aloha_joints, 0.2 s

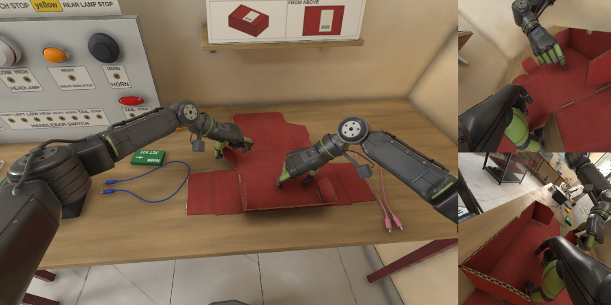R joints 42 54 -46 93 99 -75 -67, 436 -238 13, 2 3 -100, -2 100 3, 39, tips 12 12 118, 15 88 122, 6 44 74, -10 40 66, -21 40 60. L joints 74 11 -86 59 111 -48 -51, 552 -76 34, 2 -16 -99, -12 98 -16, 32, tips 16 -14 108, 16 -79 108, 6 -43 74, -10 -41 66, -21 -39 60. Torso joints 397. Base. Camera 98 -9 545, 67 -7 -74, -11 -99 0
[1.298, 0.201, -1.508, 1.033, 1.939, -0.830, -0.883, 0.33, 0.016, -0.014, 0.108, 0.016, -0.079, 0.108, 0.006, -0.043, 0.074, -0.010, -0.041, 0.066, -0.021, -0.039, 0.060, 0.732, 0.949, -0.806, 1.628, 1.734, -1.311, -1.178, 0.40, 0.012, 0.012, 0.118, 0.015, 0.088, 0.122, 0.006, 0.044, 0.074, -0.010, 0.040, 0.066, -0.021, 0.040, 0.060, 0.397, 0.000, 0.000, 0.000]

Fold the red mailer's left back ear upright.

[1.307, 0.160, -1.485, 1.016, 1.949, -0.817, -0.872, 0.32, 0.016, -0.015, 0.108, 0.016, -0.080, 0.108, 0.006, -0.043, 0.073, -0.010, -0.040, 0.066, -0.021, -0.040, 0.059, 0.721, 0.938, -0.829, 1.619, 1.700, -1.304, -1.175, 0.49, 0.013, 0.007, 0.118, 0.015, 0.096, 0.122, 0.006, 0.044, 0.074, -0.010, 0.040, 0.066, -0.021, 0.040, 0.060, 0.396, 0.000, 0.000, 0.000]
